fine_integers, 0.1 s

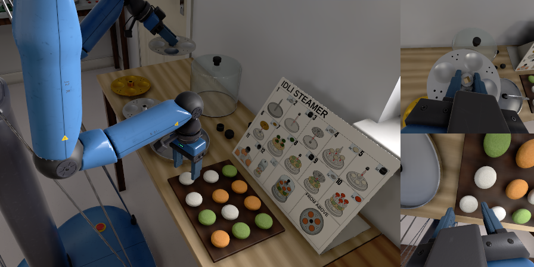R 331 -178 62, 1 1 -100, 35 -94 -1, 60. L 468 234 275, 68 -17 -71, -25 -97 -1, 27. Base. Camera 16 -785 744, 39 68 -63, 88 -47 5
33053,-17754,6190,-30828,-5503,-200,5976,46791,23410,27506,28028,-3609,11506,2696,0,0,0

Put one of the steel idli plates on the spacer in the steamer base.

33103,-18101,6201,-30870,-5484,-52,5976,44519,18365,27479,27638,-4371,11365,1789,-6,-10,-1
